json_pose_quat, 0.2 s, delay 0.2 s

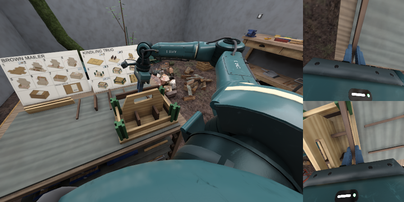R 462 -306 154, 7 20 -98, 94 -34 0, 11. L 579 386 83, 19 -6 -98, -33 -94 0, 11. Base. Head -43 43. Camera 90 -56 490, 54 -49 -68, -68 -74 0
{"right": {"position": [0.462, -0.306, 0.154], "rotation": [0.062, -0.815, -0.570, -0.088], "gripper": 0.011}, "left": {"position": [0.579, 0.386, 0.083], "rotation": [0.016, 0.981, -0.166, 0.099], "gripper": 0.011}, "base": [0.000, 0.000, 0.000], "head": [-0.742, 0.750]}

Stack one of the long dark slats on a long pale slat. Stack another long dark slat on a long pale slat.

{"right": {"position": [0.462, -0.306, 0.108], "rotation": [0.062, -0.815, -0.570, -0.089], "gripper": 0.000}, "left": {"rotation": [0.016, 0.981, -0.166, 0.100], "gripper": 0.000}}
